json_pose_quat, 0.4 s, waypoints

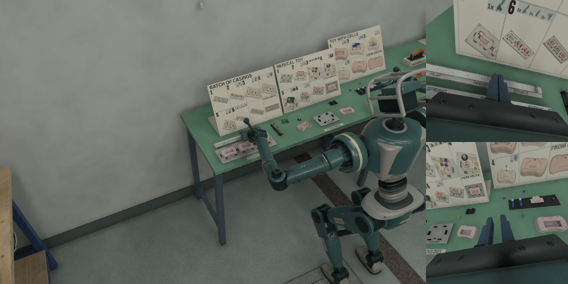R 473 -356 972, 82 13 -56, 15 -99 -1, 16. L 580 458 857, 82 1 -58, 1 -100 0, 0. Base. Camera -792 1158 2242, 68 -25 -68, -40 -92 -6
{"right": {"position": [0.473, -0.356, 0.972], "rotation": [0.041, -0.881, -0.064, -0.467], "gripper": 0.016}, "left": {"position": [0.580, 0.458, 0.857], "rotation": [0.004, -0.888, -0.006, -0.459], "gripper": 0.000}, "base": [0.000, 0.000, 0.000]}

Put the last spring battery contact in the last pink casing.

{"left": {"position": [0.580, 0.458, 0.867]}}
